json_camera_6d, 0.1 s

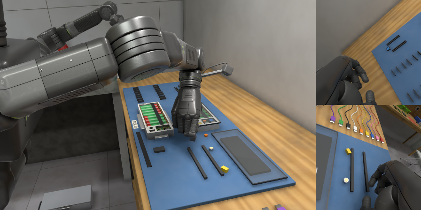R 101 90 679, 9 92 38, -26 39 -89, 9, tips 18 30 106, 18 65 108, 6 43 74, -10 40 66, -21 39 60. L -99 -236 1127, 5 91 41, -98 11 -14, 8, tips 17 -30 106, 18 -64 108, 7 -43 74, -9 -40 66, -22 -39 59. Base. Camera 407, -5 -91 -41
{"right": {"position": [0.101, 0.090, 0.679], "rotation": [0.963, 0.022, -0.270, -0.257, 0.387, -0.885], "gripper": 0.009, "thumb": [0.018, 0.030, 0.106], "index": [0.018, 0.065, 0.108], "middle": [0.006, 0.043, 0.074], "ring": [-0.010, 0.040, 0.066], "little": [-0.021, 0.039, 0.060]}, "left": {"position": [-0.099, -0.236, 1.127], "rotation": [0.174, 0.397, -0.901, -0.984, 0.115, -0.140], "gripper": 0.008, "thumb": [0.017, -0.030, 0.106], "index": [0.018, -0.064, 0.108], "middle": [0.007, -0.043, 0.074], "ring": [-0.009, -0.040, 0.066], "little": [-0.022, -0.039, 0.059]}, "base": [0.000, 0.000, 0.000]}

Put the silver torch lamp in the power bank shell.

{"right": {"position": [0.114, 0.094, 0.670], "rotation": [0.992, -0.036, -0.117, -0.093, 0.397, -0.913], "gripper": 0.009, "thumb": [0.018, 0.029, 0.106], "index": [0.018, 0.065, 0.108], "middle": [0.006, 0.043, 0.073], "ring": [-0.010, 0.040, 0.065], "little": [-0.021, 0.038, 0.059]}, "left": {"position": [-0.099, -0.236, 1.127], "rotation": [0.174, 0.397, -0.901, -0.984, 0.115, -0.140], "gripper": 0.008, "thumb": [0.018, -0.030, 0.106], "index": [0.018, -0.063, 0.108], "middle": [0.007, -0.043, 0.073], "ring": [-0.009, -0.040, 0.066], "little": [-0.021, -0.039, 0.059]}, "base": [0.000, 0.000, 0.000]}
